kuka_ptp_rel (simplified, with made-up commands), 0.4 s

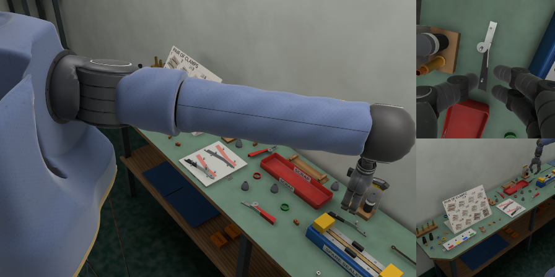R joints 68 92 -101 83 -54 3 -70, 453 -926 115, 6 -4 -100, -89 46 -7, 18, tips 0 -21 177, 15 20 178, -15 19 179. Torso joints 911. Base. Camera -581 -576 1163, 77 14 -63, 20 -98 2

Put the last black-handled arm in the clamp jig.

PTP_REL {A1 -4.57, A2 -3.37, A3 -2.54, A4 -4.31, A5 7.31, A6 1.93, A7 0.44}
GRIP(17.6)
